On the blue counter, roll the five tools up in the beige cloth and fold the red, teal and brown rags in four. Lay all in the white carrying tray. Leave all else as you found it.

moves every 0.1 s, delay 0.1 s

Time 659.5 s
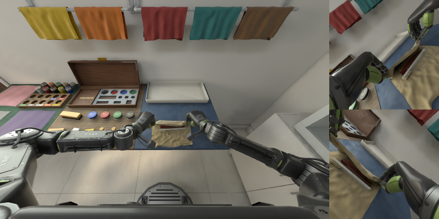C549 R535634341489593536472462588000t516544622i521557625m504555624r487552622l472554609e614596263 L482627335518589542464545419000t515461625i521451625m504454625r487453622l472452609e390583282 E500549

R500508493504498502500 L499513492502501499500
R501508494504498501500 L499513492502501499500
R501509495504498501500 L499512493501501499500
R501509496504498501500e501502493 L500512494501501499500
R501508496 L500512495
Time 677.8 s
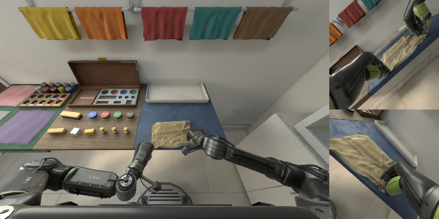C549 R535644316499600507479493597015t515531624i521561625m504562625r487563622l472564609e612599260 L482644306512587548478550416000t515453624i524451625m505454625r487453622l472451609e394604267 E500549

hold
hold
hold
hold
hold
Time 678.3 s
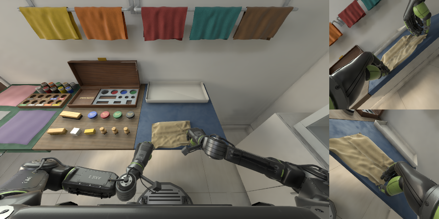C549 R535644316499600507479493597015t515531624i521561625m504562625r487563622l472564609e612599260 L482644306512587548478550416000t515453624i524451625m505454625r487453622l472451609e394604267 E500549

hold
hold
hold
hold
hold
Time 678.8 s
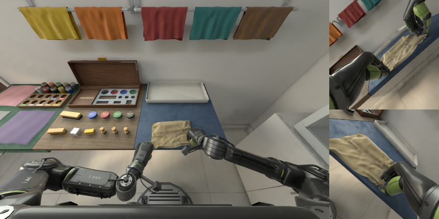C549 R535644316499600507479493597015t515531624i521561625m504562625r487563622l472564609e612599260 L482644306512587548478550416000t515453624i524451625m505454625r487453622l472451609e394604267 E500549

hold
hold
hold
hold
hold
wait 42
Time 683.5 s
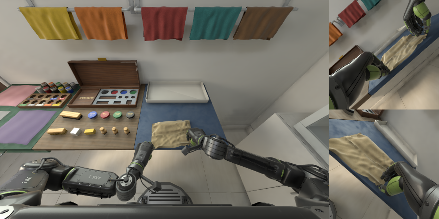C549 R535644316499600507479493597015t515531624i521561625m504562625r487563622l472564609e612599260 L482644306512587548478550416000t515453624i524451625m505454625r487453622l472451609e394604267 E500549

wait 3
R500500498501500500500t500494500i500507500m500506500r500506500l500507500
R500500497502500501500t500482500i500519500m500514500r500516500l499518500
R500500497502500501500t500479500i500521500m500520500r501515500l499519500
R501500496502500500500i500515500m500516500r501512500l501514500
R501501495502500500500r500509499
R501501496503500501500
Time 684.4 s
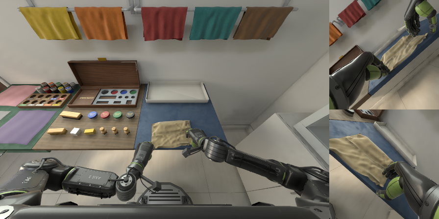C549 R535644315498600509479490597055t515512624i521582626m504581625r488579622l471585610e613599259 L482644306512587548478550416000t515453624i524451625m505454625r487453622l472451609e394604267 E500549

R501501496503500501500
R501501495503500500500r500501500
R500501495503500500500
R500502495504500501500
R501502496504500501500
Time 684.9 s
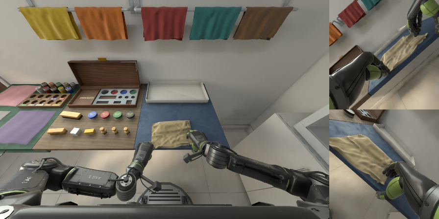C549 R535645313497599515479485597060t515509624i521584626m504584625r488585621l473587610e614599255 L482644306512587548478550416000t515453624i524451625m505454625r487453622l472451609e394604267 E500549

R501502496504500501500
R501502496504500501500e503498495
R501502497505500501500
R500502498505500501500
R500503498505500501500
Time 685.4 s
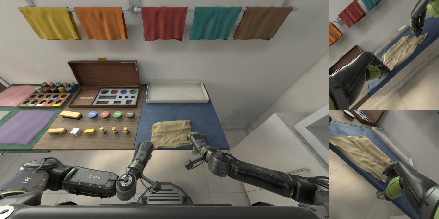C549 R536646311495597523479477595060t515509624i521584626m504584625r488585621l473587610e616599251 L482644306512587548478550416000t515453624i524451625m505454625r487453622l472451609e394604267 E500549

R500504498507500502500
R500505499509500502500
R500507499510500502500
R499508499511500502500
R499507499509500502500
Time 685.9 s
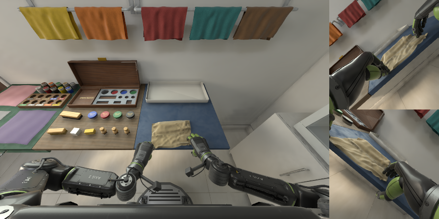C549 R536649311492593536480463591060t515509624i521584626m504584625r488585621l473586610e616601245 L482644306512587548478550416000t515453624i524451625m505454625r487453622l472451609e394604267 E500549

R499506499507500502500
hold
R500502499
hold
R500501499
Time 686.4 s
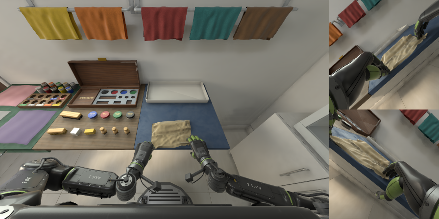C549 R535652311489588546481453586060t515509624i521584626m504584625r488585621l473586610e615603241 L482643306512587548478550416000t515453624i524451625m505454625r487453622l472451609e394604267 E500549

R500500498 L500499499
R500500497 L500499498
R500500496 L500499498
R500500494 L499499497
R500500493m501499500 L499499496
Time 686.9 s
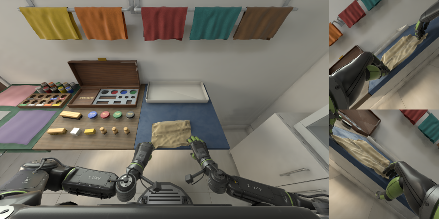C549 R535652310489588546481453586061t515509624i521584626m504585625r488585621l473586610e615603240 L482643306512587548478550416000t515453624i524451625m505454625r487453622l472451609e394604267 E500549

R499500492m501498500 L500499495
R499500492 L500499495
R500499492 L500499495
R500500491 L500499496
R500500491m500498500 L500499496
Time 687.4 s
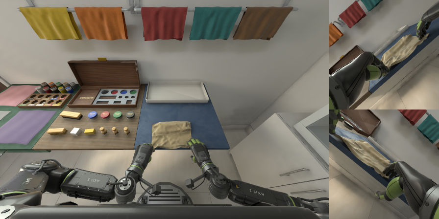C549 R535652306489588546481453586061t515509624i521585626m505585625r488585621l473586610e615602238 L482643304512587548478550416000t515453624i524451625m505455625r487453622l472451609e394604266 E500549

R500500493 L500499496
R500500494m499497500 L500499496
R500500494e500499500 L500499497
R500500496e500499501 L499499498e501499502
R500500498m500497499e500500501 Le501498501
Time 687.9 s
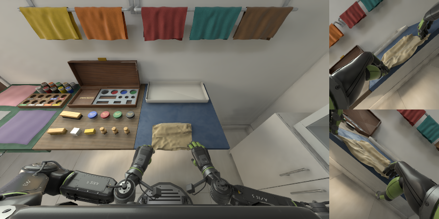C549 R536652302489588546481453586061t515509624i521585626m504585626r488585621l473586610e616602236 L482643302512587548478550416000t515453624i524451625m505455625r487453622l472451609e394605265 E500549

hold
hold
Rm500497500
hold
hold
L500500500
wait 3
R499500501502500500500t500506500i500496500m500494500r500495500l500497499
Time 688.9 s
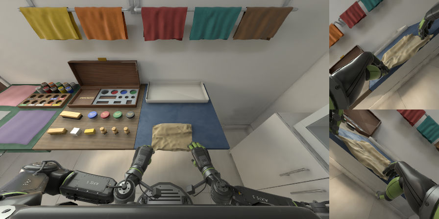C549 R536652302489588546481453586061t515509624i521585626m504584625r488585621l473586610e616601236 L482643302512587548478550416000t515453624i524451625m505455625r487453622l472451609e394605265 E500549

R499500501504500501500m500495500
R499500502505501501500t500506500i500495500m500495500r500495500l500497500
R499501503506501501500t500504500i500495500m500495500r500496500l500495500
R499500503507500502500t500499500i500499500m500499500r500496500l500494500
R499500502507500502500t500504500i500498500m500499500r500495500l500495500
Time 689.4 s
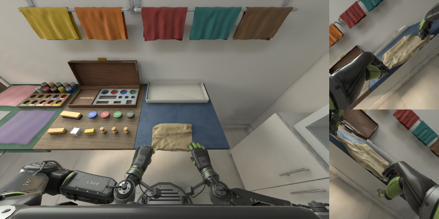C549 R535652303488584554482445582048t515516624i521578626m504579625r488578621l473580609e615603235 L482643302512587548478550416000t515453624i524451625m505455625r487453622l472451609e394605265 E500549

R499500503506500501500i500495500m500495500r500496500l500496500
R500499503506500501500m500495500r500495500l500495500
R499498502505500501500t500504500i500494500m500495500
R499498502503500501500t500509500i500494500m500490500r500495500l500495500
R499497502t500509500i500494500m500490500r500495500l500495500
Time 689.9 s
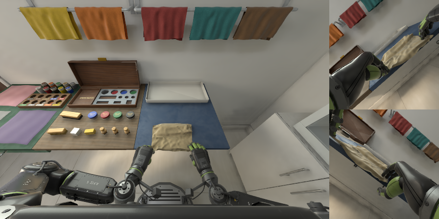C549 R535652305486577562483436575037t515521624i521572626m504573625r488571621l473573609e614604233 L482643302512587548478550416000t515453624i524451625m505455625r487453622l472451609e394605265 E500549

R499497502501500500500t500503500i500494500m500495500r500495500l500495500
R499498502t500503500i500495499m500495499r500496500
R499498502t500503499m500498499r500494500l500495500
R500497502t501510498i500495499m500497499r500495500l500495500
R500497501t500503500i500497500m500495500r500496500l500495500
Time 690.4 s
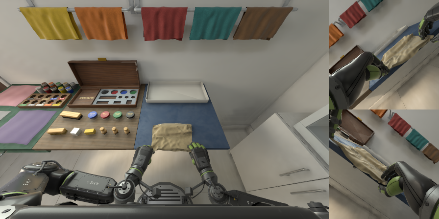C549 R534651306486576563484436575021t515529624i521564625m504565625r488563621l472565609e613605234 L482643302512587548478550416000t515453624i524451625m505455625r487453622l472451609e394605265 E500549

R499497501t499501501i500497501r500498500
R499497501t499500502i500497501m500496501r500495500l500495500
R499496501t500502500i500496500m500495500l500495500
R500496501t500505500i500494500m500495500r500495500l500495500
R500496501t500506500i500494500m500494500r500495500l500495500
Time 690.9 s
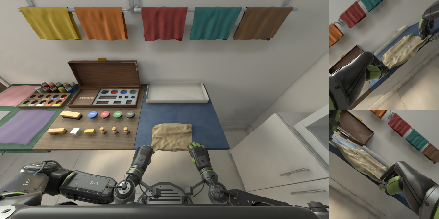C549 R534649307486576563484436575010t515534624i521559626m504558625r488557621l472558609e614604234 L482643302512587548478550416000t515453624i524451625m505455625r487453622l472451609e394605265 E500549

R499496500i500494500m500495500r500495500l500495500
R499496500t500505500i500493500m500495500r500495500l500495500
R500497500t500506500i500494499m500494500r500495500l500495500
R500497499t500506500i500494499m500494500r500496500
R500497499t500507499r500497500
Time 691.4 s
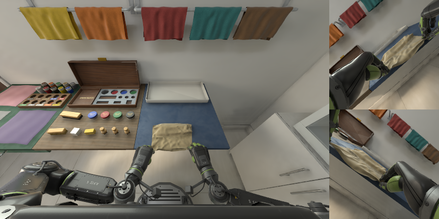C549 R534648307486576563484436575000t515538626i521552626m504551626r488549622l472550609e614604234 L482643302512587548478550416000t515453624i524451625m505455625r487453622l472451609e394605265 E500549

Rt501512496i499492497m501497498
Rt502520492i498488495m501495496
R499499499t503525490i498485494m501493496
hold
hold
R500499500
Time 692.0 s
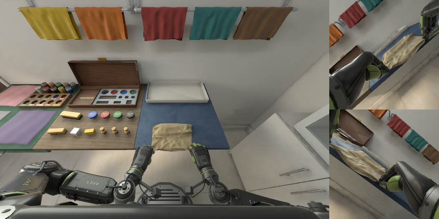C549 R534647306486576563484436575000t515540625i523551626m504550626r488547622l472549609e614604234 L482643302512587548478550416000t515453624i524451625m505455625r487453622l472451609e394605265 E500549

R500498500 L500499500
R500495502498500499500 L500496502499500500500
R500491504497500499500 L500491504498500500500
R500487505496500499500 L500488506498499500500
R500485506495500499500 L500486507497499501500
R500484507494500499500 L500485508496500501500
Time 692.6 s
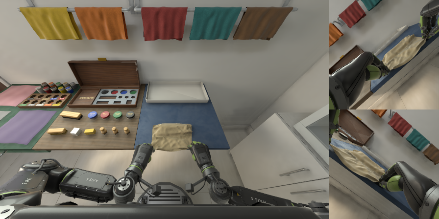C549 R534644308487579560483439577000t515540625i523551626m504550626r488547622l472549609e615603236 L482640303512588547478548415000t515453624i524451625m505455625r487453622l472451609e394604267 E500549

R500483508493500499500 L500484509496500501500e500491513
R500484508493500498500 L499485509496500501500e500490513
R500485508493500498500 L500485510496500501500e501491512
R500487508494500499500 L500487510496500501500e501492511
R499488508494500499500 L500487511496500501500e501492512
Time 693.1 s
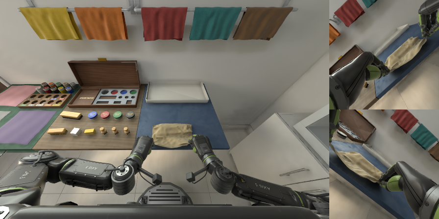C549 R534636312489586549481450584000t515540625i523551626m504550626r488547622l472549609e616600242 L482633307510591539477541412000t515453624i524451625m505455625r487453622l472451609e394600273 E500549

R499489509494500499500 L500487511496500501500e501491513
R499489510493500498500 L500487512496500501500
R500489511493500498500 L499488513495500502500
R499490511493500499500 L499489514495500502500
R499491511493500499500e498494520 L500489514495500501500
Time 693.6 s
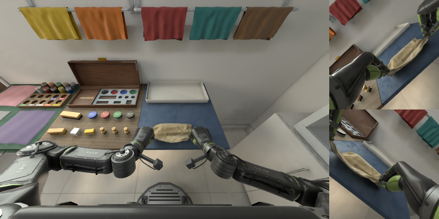C549 R534631317492592538480461590000t515540625i523551626m504550626r488547622l472549609e616599251 L482626314508595532476533408000t515453624i524451625m505455625r487453622l472451609e395595279 E500549

R499491511493500498500 L500490513495500501500
R500492512493500498500m501492496 L500491514494500501500
R499492512493500498500 L500492515494500502500
R499492514492500498500 L500492516494500502500
R499492514491500498500 L500492516494500502500
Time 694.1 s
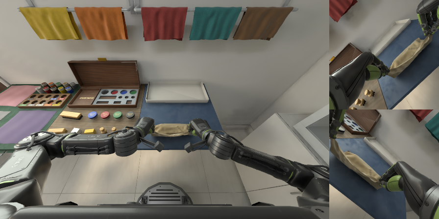C549 R534627323495597525479474594000t515540625i523551626m504550626r488547622l472549609e614597261 L482622321505598521475522406000t515453624i524451625m505455625r487453622l472451609e396589285 E500549

R500493514492500498500 L499493515494500501500
R499493512493500499500 L499494514494500501500
R499494509494500499500 L500494511495500501500
R499495507495500499500 L500495508497500501500
R500497504 L500497504
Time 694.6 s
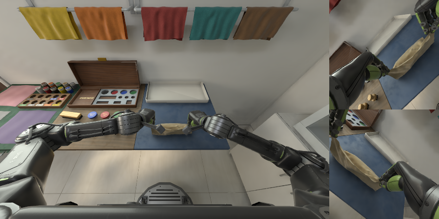C549 R534624329497599511479489597000t515541625i523551626m504550626r488547622l472549609e610595271 L482619329503599510475510404000t515453624i524451625m505455625r487453622l472451609e398584289 E500549

hold
R500499499
hold
hold
hold
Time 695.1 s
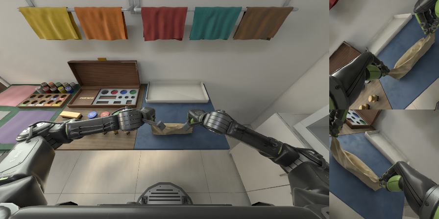C549 R534624331498600509479491597000t515541625i523551626m504550626r488547622l472549609e609594272 L482618330502600509475509404000t515453624i524451625m505455625r487453622l472451609e399584290 E500549

hold
L499499499
hold
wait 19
R500497501499500500500 L500498500499500500500
R500495502 L500496502
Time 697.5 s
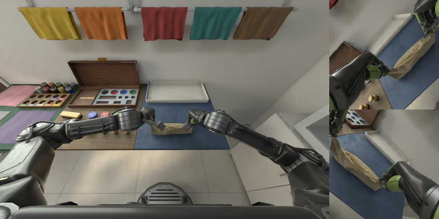C549 R534624331498600509479491597000t515541625i523551626m504550626r488547622l472549609e609594272 L482618330502600509475509404000t515453624i524451625m505455625r487453622l472451609e399584290 E500549

R500494503498499499500 L500494503498500501500
R499494503 L500494504498500501500
R499493504498500500500 L500493504498500501500
R500492505498500500500 L499492505498500500500e501492505
R500492505498500499500 L499493505498500500500
